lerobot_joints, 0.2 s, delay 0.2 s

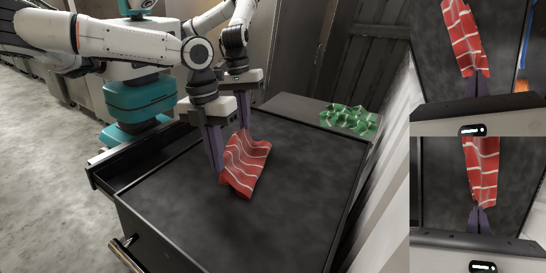R joints 118 36 -117 95 -77 70 -39, 541 -180 1036, 22 4 -98, 98 4 22, 3. L joints 122 14 -118 95 -73 66 -9, 494 38 1035, 23 0 -97, -97 -13 -23, 3. Torso joints 400. Base. Camera 780 -538 1382, -52 67 -53, 79 61 0
{"right_j1.pos": 117.7, "right_j2.pos": 35.9, "right_j3.pos": -117.1, "right_j4.pos": 94.6, "right_j5.pos": -77.3, "right_j6.pos": 69.7, "right_j7.pos": -38.7, "right_grip.pos": 2, "left_j1.pos": 121.9, "left_j2.pos": 13.6, "left_j3.pos": -118.1, "left_j4.pos": 95.3, "left_j5.pos": -72.5, "left_j6.pos": 66.2, "left_j7.pos": -9.0, "left_grip.pos": 2, "t1.pos": 400.4, "forward.pos": 0.0, "left.pos": 0.0, "turn_left.pos": 0.0}

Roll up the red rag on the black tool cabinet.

{"right_j1.pos": 125.0, "right_j2.pos": 39.9, "right_j3.pos": -117.2, "right_j4.pos": 102.7, "right_j5.pos": -83.2, "right_j6.pos": 65.9, "right_j7.pos": -32.1, "right_grip.pos": 4, "left_j1.pos": 126.3, "left_j2.pos": 16.5, "left_j3.pos": -117.5, "left_j4.pos": 95.5, "left_j5.pos": -78.7, "left_j6.pos": 63.8, "left_j7.pos": -13.7, "left_grip.pos": 4, "t1.pos": 401.8, "forward.pos": 0.1, "left.pos": 0.0, "turn_left.pos": 0.0}
